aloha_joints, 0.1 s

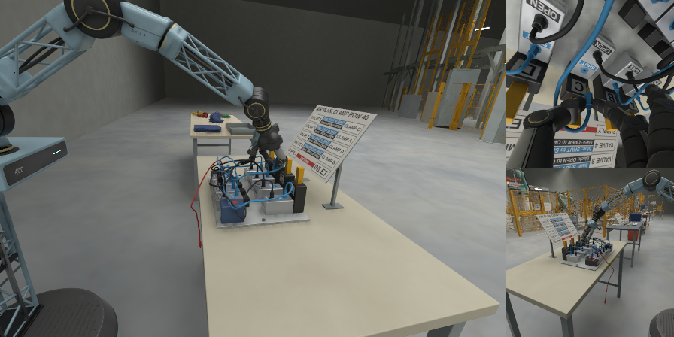R joints 16 51 18 73 17 36 -140, 990 13 1031, 41 35 -84, -53 84 10, 6, tips 0 -17 175, 30 100 175, 0 12 177, -30 94 176. Torso joints 550. Base. Camera 681 -839 1309, 24 92 -32, 97 -23 5
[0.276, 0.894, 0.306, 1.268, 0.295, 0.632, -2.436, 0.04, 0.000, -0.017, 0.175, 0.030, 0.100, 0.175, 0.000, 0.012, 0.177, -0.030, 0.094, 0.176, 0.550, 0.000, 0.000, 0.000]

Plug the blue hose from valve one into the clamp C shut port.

[0.274, 0.934, 0.310, 1.257, 0.293, 0.597, -2.449, 0.00, 0.000, 0.013, 0.158, 0.030, 0.099, 0.175, 0.000, -0.034, 0.146, -0.030, 0.095, 0.176, 0.550, 0.000, 0.000, 0.000]
